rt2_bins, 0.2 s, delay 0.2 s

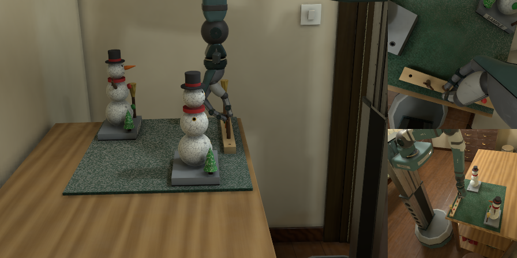R 401 48 84, -57 21 -80, 75 -27 -60, 3, tips 16 37 124, 22 56 125, 4 54 126. Base. Camera 467 1360 517, 2 -94 -34, -100 -1 -3

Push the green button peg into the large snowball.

0 128 129 128 128 128 175 255 128 128 128 128 128 128 128 128 128 128 128 128
